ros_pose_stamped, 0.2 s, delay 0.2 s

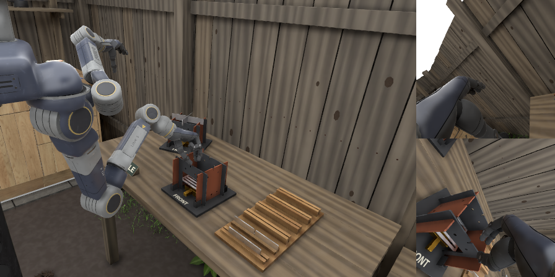R 509 -188 179, 8 -54 -84, 100 6 6, 20, tips 14 29 124, 23 64 125, 6 64 125, -10 40 66, -21 39 60. L 521 339 449, 47 27 -84, -73 -43 -54, 96, tips 15 12 123, 21 -106 124, 4 -106 125, -13 -107 122, -28 -104 102. Base. Camera -112 -864 695, 65 63 -42, 72 -69 6
right_pose: {position: {x: 0.5091, y: -0.1881, z: 0.1793}, orientation: {x: 0.665, y: 0.690, z: -0.173, w: 0.227}}
right_gripper: {position: 0.0197}
right_thumb: {thumb_x: 0.0145, thumb_y: 0.0295, thumb_z: 0.1244}
right_index: {index_x: 0.0232, index_y: 0.0643, index_z: 0.1254}
right_middle: {middle_x: 0.0060, middle_y: 0.0641, middle_z: 0.1250}
right_ring: {ring_x: -0.0097, ring_y: 0.0399, ring_z: 0.0658}
right_little: {little_x: -0.0210, little_y: 0.0393, little_z: 0.0598}
left_pose: {position: {x: 0.5208, y: 0.3389, z: 0.4488}, orientation: {x: -0.832, y: 0.478, z: -0.144, w: 0.242}}
left_gripper: {position: 0.0960}
left_thumb: {thumb_x: 0.0150, thumb_y: 0.0120, thumb_z: 0.1231}
left_index: {index_x: 0.0211, index_y: -0.1057, index_z: 0.1242}
left_middle: {middle_x: 0.0040, middle_y: -0.1062, middle_z: 0.1253}
left_ring: {ring_x: -0.0125, ring_y: -0.1069, ring_z: 0.1215}
left_little: {little_x: -0.0281, little_y: -0.1044, little_z: 0.1022}
base: {forward: 0.0000, left: 0.0000, turn_left: 0.000}

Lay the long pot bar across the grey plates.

right_pose: {position: {x: 0.5140, y: -0.2717, z: 0.2010}, orientation: {x: 0.670, y: 0.689, z: -0.093, w: 0.260}}
right_gripper: {position: 0.0199}
right_thumb: {thumb_x: 0.0146, thumb_y: 0.0293, thumb_z: 0.1244}
right_index: {index_x: 0.0232, index_y: 0.0644, index_z: 0.1254}
right_middle: {middle_x: 0.0060, middle_y: 0.0642, middle_z: 0.1250}
right_ring: {ring_x: -0.0098, ring_y: 0.0398, ring_z: 0.0657}
right_little: {little_x: -0.0216, little_y: 0.0394, little_z: 0.0593}
left_pose: {position: {x: 0.5203, y: 0.3382, z: 0.4492}, orientation: {x: -0.832, y: 0.478, z: -0.143, w: 0.243}}
